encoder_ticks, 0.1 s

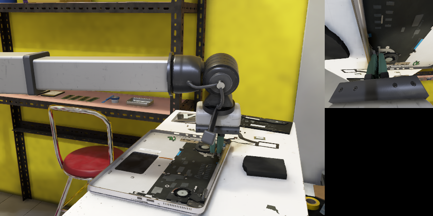R joints -61 91 250 273 16 -91 90, 417 953 29, -24 14 -96, -48 -88 0, 5. Camera 1028 590 324, -90 33 -28, 35 94 1
1358,3089,250,273,2233,1008,3068,5

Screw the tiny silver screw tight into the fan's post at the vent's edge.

1358,3089,246,269,2232,1044,3195,6
